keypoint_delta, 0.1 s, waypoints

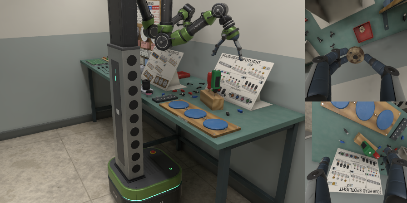R 394 252 1402, -3 99 14, -83 -10 55, 126, tips 0 -75 146, 12 74 147, -12 74 147. L 270 253 2177, 0 100 0, -4 0 100, 35, tips 0 26 145, 12 -27 146, -12 -26 146. Base. Camera 1380, -1 34 94, 100 2 0

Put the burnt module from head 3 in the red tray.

R499500500500499500501500501t500500500i500500500m500500500 L491607528497500487502500515t500491497i500508498m500506498 B501500500
